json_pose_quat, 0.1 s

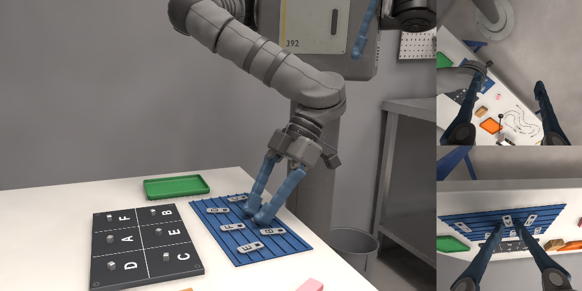R 527 19 822, 44 -33 -84, 60 80 0, 25. L 400 222 1108, 0 0 -100, 11 99 0, 124. Camera 1123 240 1128, -86 -44 -27, -45 89 0
{"right": {"position": [0.527, 0.019, 0.822], "rotation": [0.271, 0.303, 0.909, -0.091], "gripper": 0.025}, "left": {"position": [0.400, 0.222, 1.108], "rotation": [0.000, 0.057, 0.998, 0.000], "gripper": 0.124}}

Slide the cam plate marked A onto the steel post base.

{"right": {"position": [0.527, 0.018, 0.819], "rotation": [0.268, 0.304, 0.910, -0.087], "gripper": 0.017}}
